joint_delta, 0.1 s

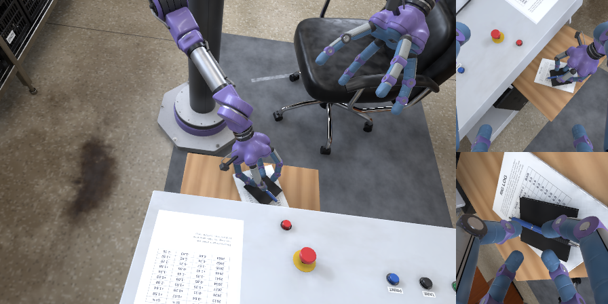R joints 15 -6 64 18 -52 -140, 711 -152 63, 58 16 -80, -74 53 -43, 44, tips 0 -32 179, 31 0 179, 1 32 179, -33 1 179. L joints 39 -7 83 78 -119 103, 727 22 467, 28 -69 -67, -74 -60 30, 195, tips 0 110 179, 110 0 179, 0 -110 179, -110 0 179. Camera 976 -526 999, -38 30 -87, 49 87 8

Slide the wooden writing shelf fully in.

R440498577484501525499t500501500i500500500m499500500r500500500 L500500500499500500500
